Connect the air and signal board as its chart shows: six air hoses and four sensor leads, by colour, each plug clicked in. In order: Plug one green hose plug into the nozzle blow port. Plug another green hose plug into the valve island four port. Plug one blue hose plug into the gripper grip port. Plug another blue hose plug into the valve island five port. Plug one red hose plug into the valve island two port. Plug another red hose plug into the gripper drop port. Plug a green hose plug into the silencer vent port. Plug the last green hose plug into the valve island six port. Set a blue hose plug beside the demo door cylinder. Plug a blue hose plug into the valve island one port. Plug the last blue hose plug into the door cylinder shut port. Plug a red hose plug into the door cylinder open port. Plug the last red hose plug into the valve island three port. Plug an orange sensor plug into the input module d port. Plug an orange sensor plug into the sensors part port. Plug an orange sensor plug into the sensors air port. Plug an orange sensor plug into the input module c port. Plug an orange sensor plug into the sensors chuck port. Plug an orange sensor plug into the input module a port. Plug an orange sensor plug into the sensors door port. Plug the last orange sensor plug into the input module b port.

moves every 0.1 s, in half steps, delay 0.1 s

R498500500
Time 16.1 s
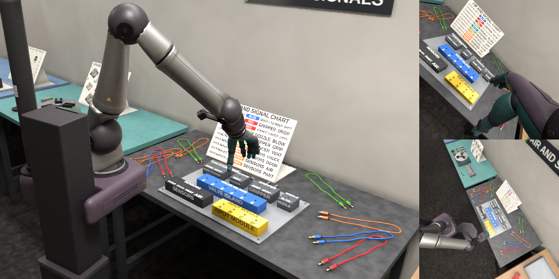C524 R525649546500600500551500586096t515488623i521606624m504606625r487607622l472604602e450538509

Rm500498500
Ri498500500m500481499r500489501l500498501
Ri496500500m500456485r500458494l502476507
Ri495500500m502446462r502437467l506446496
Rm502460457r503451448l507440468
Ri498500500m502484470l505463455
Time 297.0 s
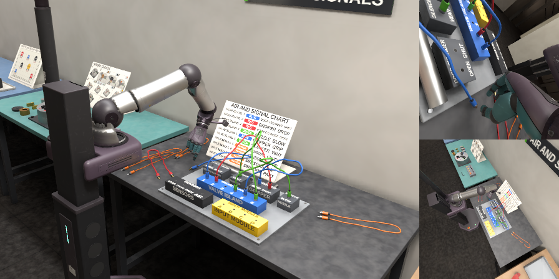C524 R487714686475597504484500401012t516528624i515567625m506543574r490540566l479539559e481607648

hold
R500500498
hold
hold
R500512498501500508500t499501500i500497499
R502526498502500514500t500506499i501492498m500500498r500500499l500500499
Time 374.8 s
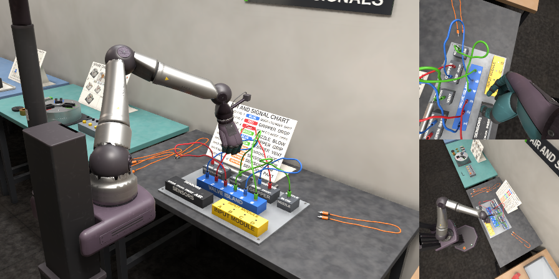C524 R524663602489580558549556433013t515527624i515567625m506543574r490540566l478539559e430576576

B546470498
B551468498
B554466498
B556464498
B558462498
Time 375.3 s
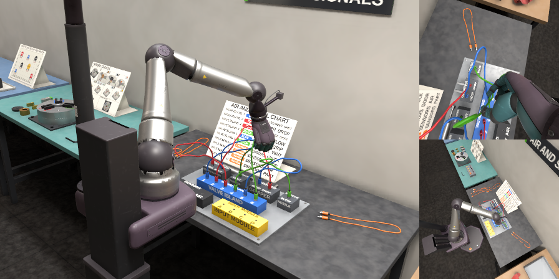C524 R556663610489580558548556432013t515527624i515567625m506543574r490540566l478539559e460576584

B559462498
B558462498
B557463498
B555464498
B553466498
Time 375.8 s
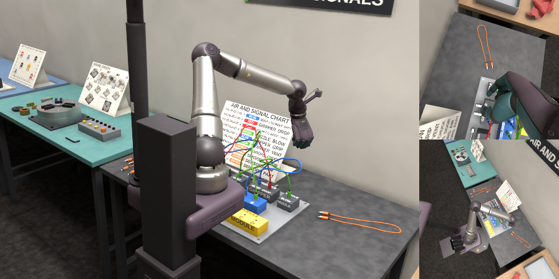C524 R594663619490580559548556432013t515527624i515567625m506543574r490540566l478539559e497576593

B549469498
B545472498
B539475499
B534478499
B527482499
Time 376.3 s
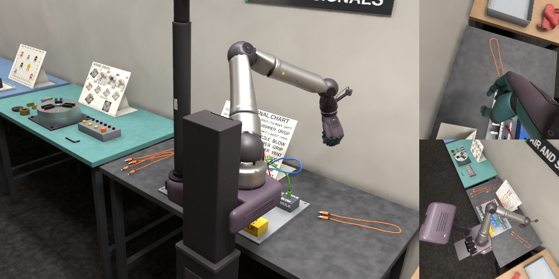C524 R623663626490580559547556432013t515527624i515567625m506543574r490540566l478539559e527575601

B521487499
B514491499
B507496500
hold
hold
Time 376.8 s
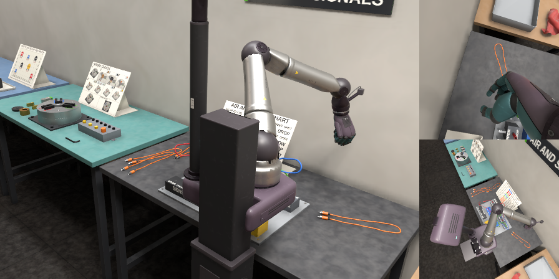C524 R633663628490580559547556432013t515527624i515567625m506543574r490540566l478539559e539575604

hold
hold
hold
hold
hold
R498498490501504506500
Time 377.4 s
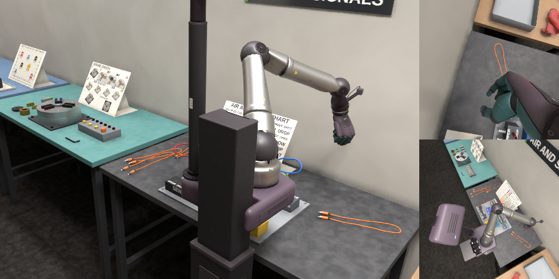C524 R632663628490580559547556432013t515527624i515567625m506543574r490540566l478539559e539576604

R497498480500508512500
R493500469499514522500
R490500461496520529500
R487500455495526533500
R485498454491528536500
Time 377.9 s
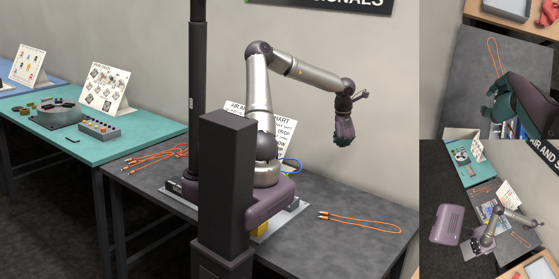C524 R631663623485579559533560427013t515527624i515567625m506543574r490540566l478539559e543575603

R485498454487528536500
R485498454483526535500
R485498456479526534500
R483500456477524534500
R483506458475522534500
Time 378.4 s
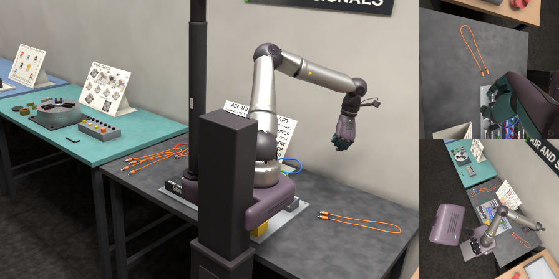C524 R627663614477581554502556417013t515527624i515567625m506543574r490540566l478539559e551577604

R486516460473518534500e548542523
R486536460471516535500
R486556462469512535500
R488574459469510535500
R490586461469508535500
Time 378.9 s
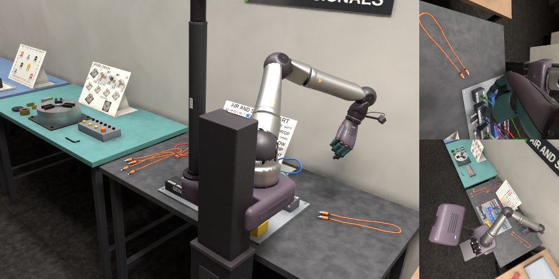C524 R623670606462583541479535409013t515527624i515567625m506543574r490540566l478539559e561586609

R492594461471506535500
R492602463471504537500
R495616466475500536500e583598501
R496626472479500534500
R499626480486498524500
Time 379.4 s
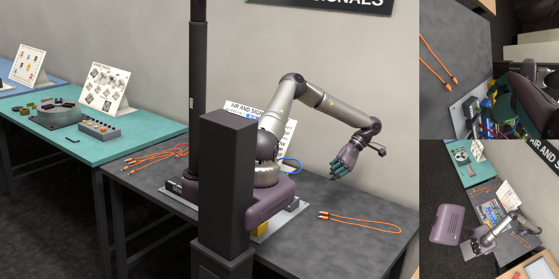C524 R621691598441577525471508405013t515527624i515567625m506543574r490540566l478539559e576605612

R498620488490500516500
R499604494
R498586498498500502500
R500564498
R500544498
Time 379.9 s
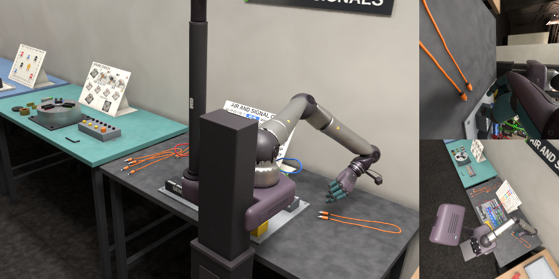C524 R620714596434572520471500404013t515527624i515567625m506543574r490540566l478539559e587624611

R500526498
hold
hold
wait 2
R496512499503500506500t500502500i500497500
R492526501504502514500t500509498i501490498m500500498r500500498l501501499
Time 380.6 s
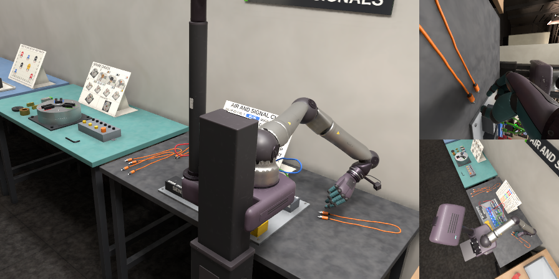C524 R620719596434572520471500404013t515527624i515567625m506543574r490540566l478539559e589628611

R490540502507502521500t500504499i500496499m499500500r501500500l501500500
R490546502508502523500t501511497i502490497m500500498r500500498l500500498
R494544499507502517500t500499500i500500501m500500501r500500501l500500501
R496538499503502510500t501505499i501494499m500500498r500501498l500501499
R498526498t499493502i498507502m500500501r500500501l500500501
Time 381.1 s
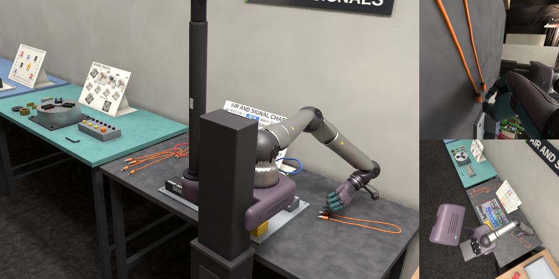C524 R619726597426563523470500405000t516537622i517557624m506543573r490540565l479539558e594636607

R500518498i499507501m500500501r500500501
Rt500493502i499507501
Rt500497501
R504500497t500499500i500501500
R506500497
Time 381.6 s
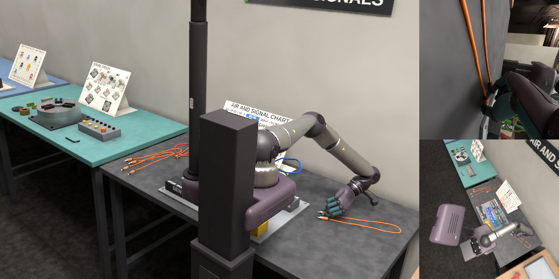C524 R619730597425561524469500405009t515529624i515564625m506543574r490540566l478539559e596639605

R510500497
R509500495
R507500495t500503500i500498500
R505500495t501508498i501493498m500500498r500500498l501500499
Rt502512497i502489497m500500497r500500497l501500497
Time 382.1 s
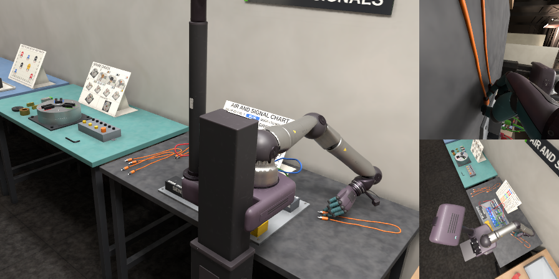C524 R620730596425562524469500405009t515530624i515564625m506543574r490540566l478539559e597640604

R502500498t501508498i501492498m500500497r500500497
Rt500501500i500499500m500500497r500500497l501500497
Rt500499500i500501500m500500497r500500497
Rt500498500m500500497r500501498l500501498
Rm500500499l500501500
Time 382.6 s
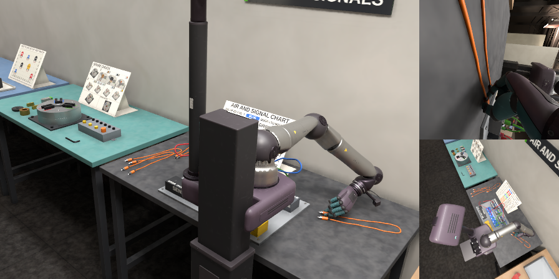C524 R621730596425562524469500405003t515534623i516560624m506544569r490540561l479539555e598640604

R500498498500498500500t500499501i500501501m500500501r500501501
R500498498500496500500t500501500i500500501m500500502l500500502
R498498498500494500500i500499500m500500501l500500501
Ri500499500
Rt500501500
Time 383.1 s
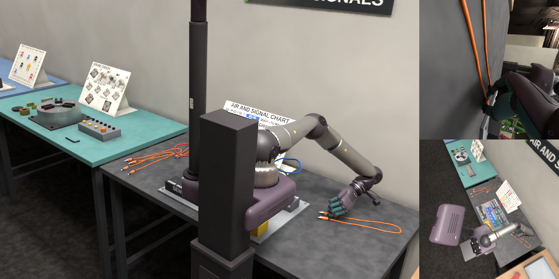C524 R621730596425562523471500404004t515533624i516561625m507544570r490541562l479540556e597640604

hold
Rt500502500i500498499m500500501r500500501l500500501
Rt501505499i501495499m500500499r500500499l500500499
Rt501506499m500500497r499500497l500500498
Ri501495499
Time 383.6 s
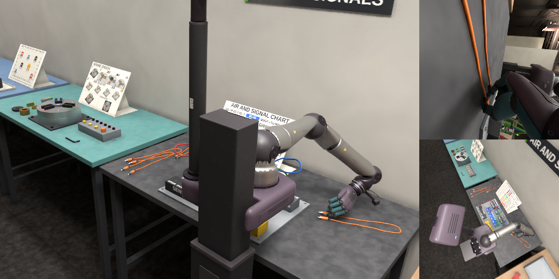C524 R621730596424562522472500404003t515534624i516560625m507544570r490541562l479540556e597640604

Rt501506498i501494498m500500497r500501497l500501498
Rm500500497l501501498
Rt500506498m500501498r500501498
Rm500501498l500501499
hold
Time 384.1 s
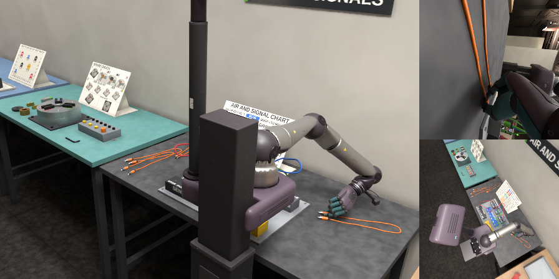C524 R621730596424562522472500404002t515535623i516559625m507544565r490542558l479541553e597640604

R500490498t501510497i501490497l500500499e498498502
R500474498t501511497i501489497r500501499e493486507
R500446498m500500499e493460509
R499418496500498500500t501511497i502489496
R496406486500492500500e483412509
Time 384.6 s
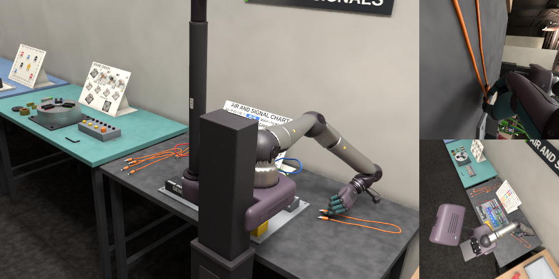C524 R621726596424562522472500404002t515535624i516559625m507545563r490543557l478541552e596638605

R489408469500480498500r500500499e470412517
R483430452500470498500t502513496i502488496e459428522
R476458437500462498500e450454530
R473490431500460498500t502516495i502486495e448474530
R473514429500458498500t502518493i503483493e454488527
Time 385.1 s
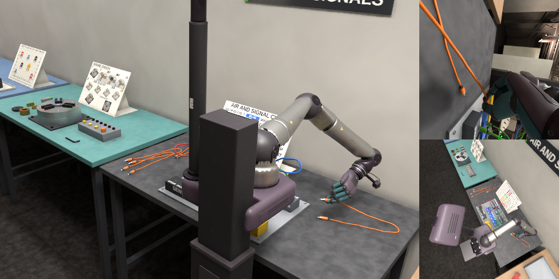C524 R618710589423563511486501401001t515535624i516559625m507545563r490543556l478541551e590622609

R476540437500464498500t502520492i503480491e463510524
R483564452498470498500t502523491i504477490e480534517
R489578469498480498500t502521492i504479491l500501499e494552511
R494578485500488498500t502523491i504478490e499554506
R497564492t503525489i503475488
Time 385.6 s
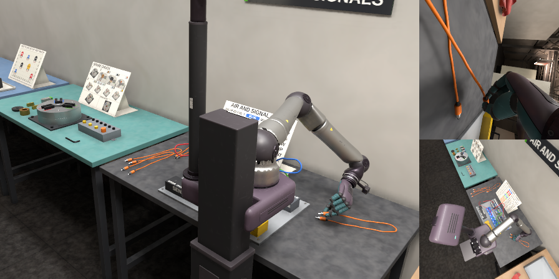C524 R614719577423563492510500400001t515536624i517558625m507545563r490543556l478542551e583624614

R499548496t503522491i502478490
R499530496t504513495i499486494
Rt505510497i500489496
Ri502490497
hold
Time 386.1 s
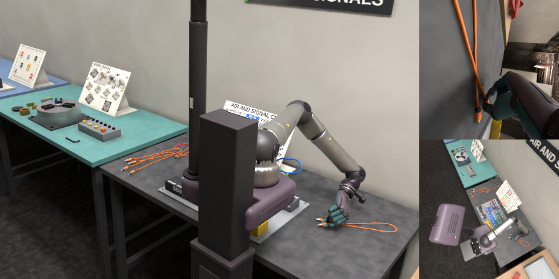C524 R614728576424564491512500401001t515535624i516558625m507545563r490543556l478542550e584631614

Rt501512496
hold
Rt501508497i501492497
Rt500503499i500497499
Rt500499500i500501500
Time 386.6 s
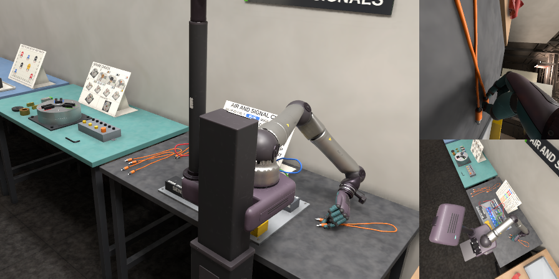C524 R614729576424564491512500401001t516536624i516559625m507545563r490543556l478542550e584631614

Rt500497500i500503500
Rt500495500i500505500
Rt500493500i499506500m500499505r500498504l500498503
Rt499495500i499504500m500499506r500499504
Rm500500506r500498507l500499504
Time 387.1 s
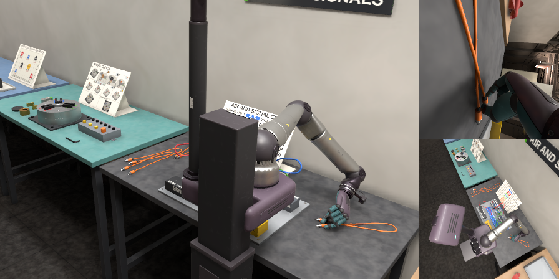C524 R614729576424564491512500401010t516530624i516565625m507544564r490542556l478542551e584631614

Rm499500504l501499503
R500490498m499501504r500500504l501498504
R500478498m500500502r500500502
R500462500m500500502r500500502l501499502
R500452500m500500502r500500502l501500502
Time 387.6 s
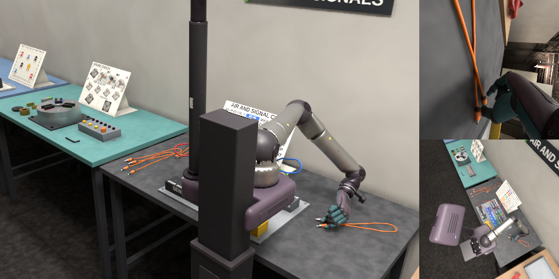C524 R614727576424564491512500401013t515527624i515567625m506544572r490541564l479539557e584630614

R500450498
R500452498m500500502
R499468496l500501501
hold
hold
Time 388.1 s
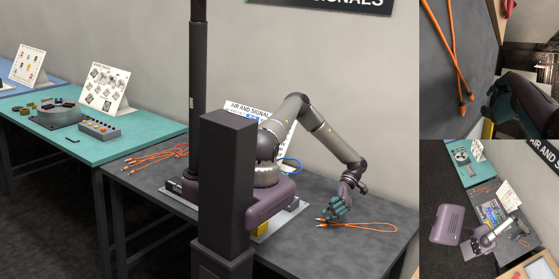C524 R614718576424564491512500401013t515527624i515567625m506544574r490541566l479539559e582623614

hold
R498498498
hold
R500490498
R503474495
R510450488500500498500
R519426479
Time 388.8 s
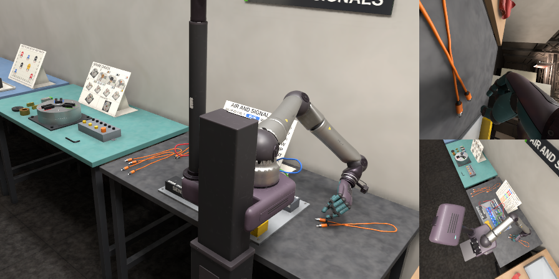C524 R614716576424564491512500401013t515527624i515567625m506544574r490541566l479539560e582622614

R531418467
R542426455499500496500
R547446450501500496500
R547470450
R542486457
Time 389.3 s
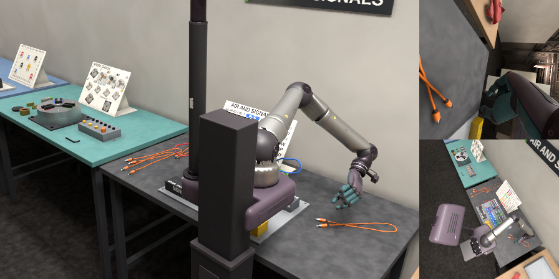C524 R621702569425566491512500401013t515527624i515567625m506544574r490541566l479539560e583612611

R533496465500500498500
R523498476
R510500486
hold
hold
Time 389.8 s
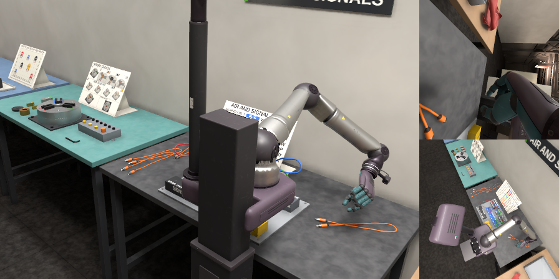C524 R627700563426567491512500401013t515527624i515567625m506544574r490541566l479539560e588613608

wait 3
R498500498
hold
hold
B500504500
B500516500
B501532501
B501545502
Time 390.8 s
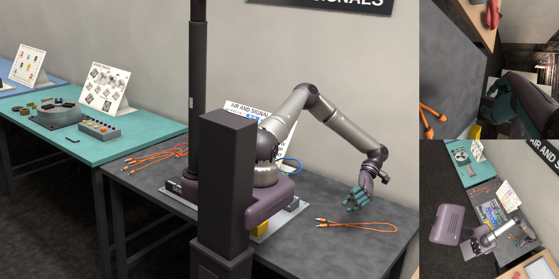C524 R626700564426567491512500401013t515527624i515567625m506544574r490541566l479539560e586613610

B501552502
B501553501
B501548501
B501536501
B500521501
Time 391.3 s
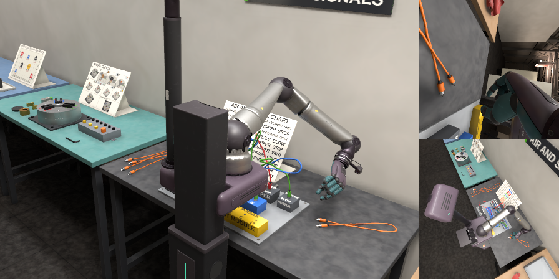C524 R606700584426567491513500401013t515527624i515567625m506544574r490541566l479539560e567613629

hold
hold
hold
hold
hold
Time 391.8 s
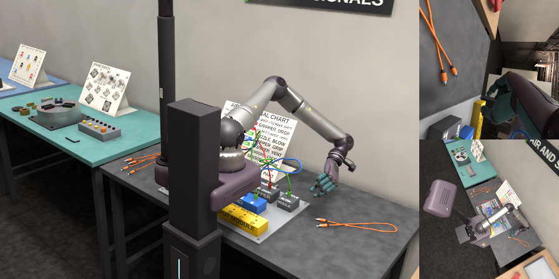C524 R603700587426567491513500401013t515527624i515567625m506544574r490541566l479539560e563613632

hold
hold
hold
R512498486
R526500472500500498500
R543510453501500496500
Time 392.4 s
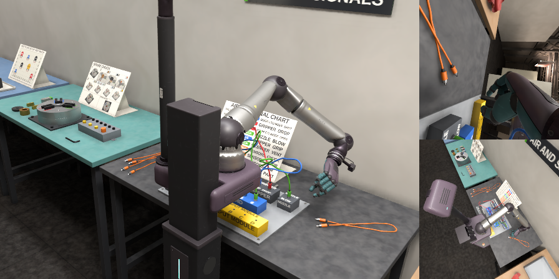C524 R603700587426567491513500401013t515527624i515567625m506544574r490541566l479539560e563613632

R554524441501500494500
R548546446
R536566460501502496500
R521574477
R508570489
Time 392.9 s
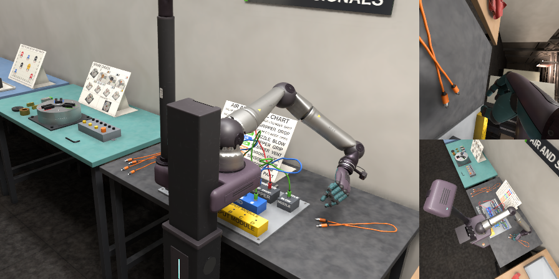C524 R612707577428569491512500401013t515527624i515567625m506544574r490541566l479539560e573619627

R503556493500500498500
R500540498
R500522498
R498510498
hold
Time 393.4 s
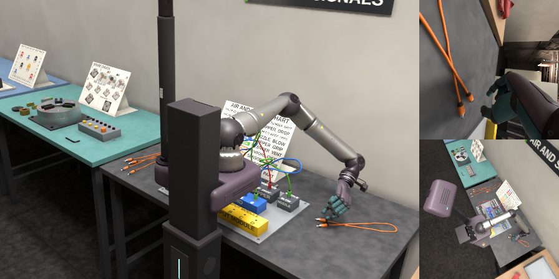C524 R614718576429569491512500401013t515527624i515567625m506544574r490541566l479539560e576627625

hold
hold
R500512500501500506500t500503500i500497500
R502526500500500512500i500496499m500500499l500500499
R502542498499500518500i500497500m499500500l500499500
R502546498497498519500t500504499i500496499m500500499r500500499l500500499
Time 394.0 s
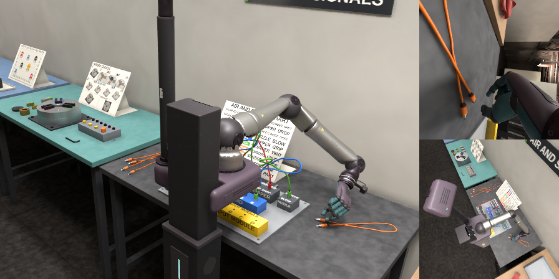C524 R614720576427567492512500401010t515529624i515565625m506544574r490541566l479539560e577630624

R500542498498500514500t500500501i500500501m500500501r500499500l500500501
R500536498499500508500t500504499i500496499m500500499r500500499l500500499
R498526498t500498500i500501500m500500501r500500501l500500501
R498518498t500499500i500501500
hold
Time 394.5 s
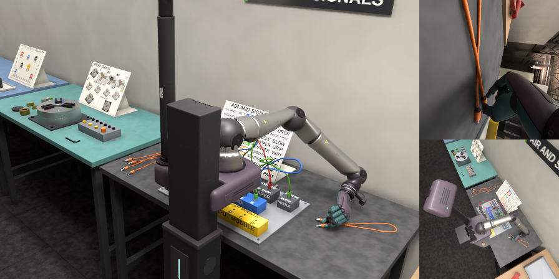C524 R614729576421560490512500401005t515532623i516561625m506543574r490540566l479539559e581640619

R500504498t500499501
Rl500500499
Rt501504500i500497500
Rt501505500
R498500500t501505500i500496500
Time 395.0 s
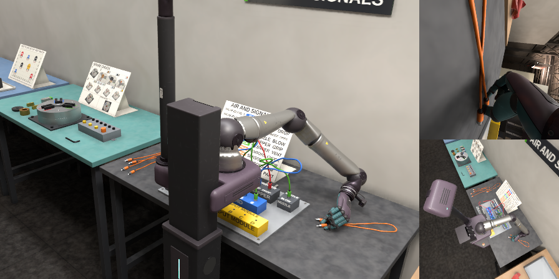C524 R614730575421560491512500401007t514531624i516563625m506543575r490540567l478539560e582640619

Rt501504500i501496500
Rt501502499i501498499r500500499
Rt501508497i501491497m500500498r500500498l501500499
Rt501514495i502485494m500500497r500500497l501500497
Ri502486495m500500497r500500497
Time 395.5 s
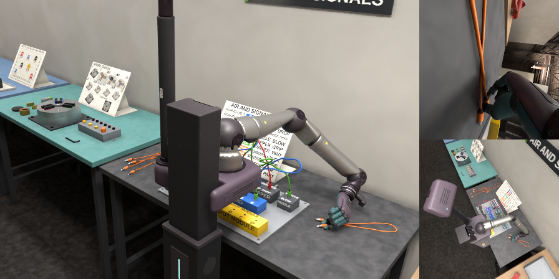C524 R614730576421560490512500401002t515535624i516561625m506544574r490540566l479539559e581640619

Rt501511496i502488496m500500497r500500497l501500497
Rt501505498i501494498m500500497r500500497
Rm500500497r500500497l500500498
Rm500500497r500500497l500500498
Rm500500497r500500497l500501498
